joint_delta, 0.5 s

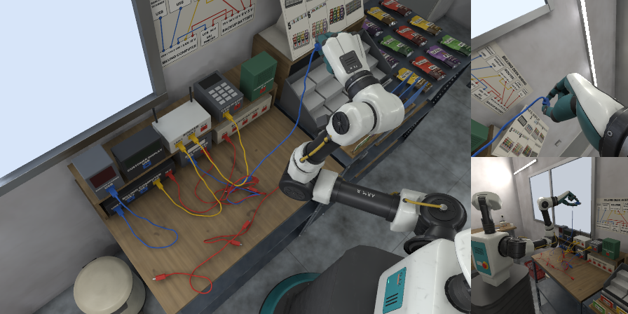R joints 74 5 123 -43 -96 -28, 408 -404 1419, 43 -76 -49, 55 -22 81, 4, tips 15 33 124, 16 60 126, 7 45 63, -10 43 56, -22 42 51. Torso joints 332. Base. Camera 398 256 1967, 14 -49 -86, -94 -35 5

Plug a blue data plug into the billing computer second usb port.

R475520479482497495496t501513496i502487496m500500500r500500499l501499500 B500500500
